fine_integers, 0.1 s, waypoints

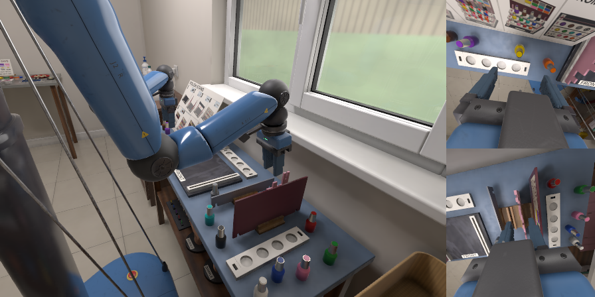R 523 -175 176, 16 0 -99, 1 -100 0, 34. L 379 425 131, 0 0 -100, 0 -100 0, 94. Base. Camera 112 -607 535, 43 78 -46, 88 -47 3
52299,-17526,17614,31274,143,2504,3372,37857,42515,13132,31415,8,-6,9400,0,0,0

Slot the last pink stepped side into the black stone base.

53579,-17558,17231,31326,132,2442,3372,37895,42455,13205,31414,8,-2,9400,51,-39,-5
